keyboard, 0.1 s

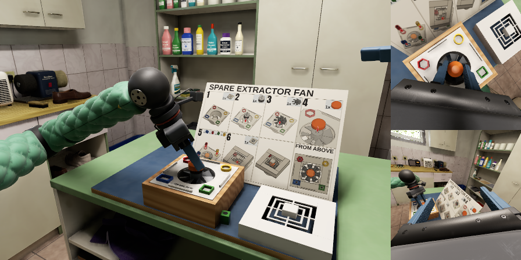R 323 -2 455, -54 7 84, 77 -37 52, 110. L -3 270 567, 47 88 11, 23 0 -97, 36. Camera 1263, -1 32 95, 100 2 0

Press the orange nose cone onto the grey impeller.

L> x36
